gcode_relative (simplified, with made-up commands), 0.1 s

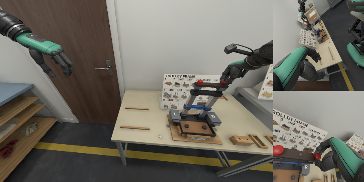R 548 -407 1120, 1 1 -100, 93 -37 0, 15, tips 11 32 123, 24 60 125, 6 63 125, -10 43 56, -22 42 51. L 408 335 1211, 0 0 -100, -17 99 0, 38, tips 15 -20 125, 24 -73 125, 7 -74 126, -10 -40 66, -21 -39 60. Base. Head 5 35. Camera 116 8 1376, 78 7 -62, 9 -100 -1

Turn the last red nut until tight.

T1 G91 G1 X0.0 Y0.0 Z0.0 A0.0 B0.0 C0.0 S2.2
T1 M100 (thumb) -2.9 -5.2 1.0
T1 M100 (index) 1.1 3.1 1.0
T1 M100 (middle) -0.7 3.1 1.0
